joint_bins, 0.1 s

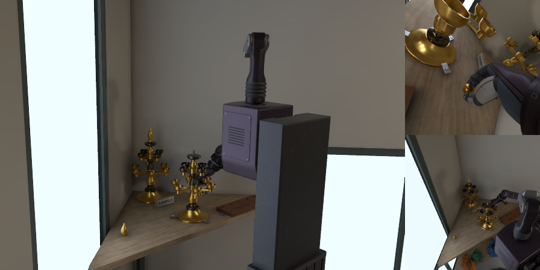R joints 53 47 -71 61 108 -49 -66, 542 -255 60, 0 0 -100, 50 86 0, 19, tips 13 24 104, 19 56 105, 6 56 105, -8 34 50, -18 34 45. Torso joints 805. Base. Camera -804 1033 704, 71 -68 -20, -69 -73 2

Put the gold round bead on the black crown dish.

135 135 127 144 123 125 143 14 128 128 128 128 128 128 128 128 128 128 128 128 128 128 128 129 128 128 128
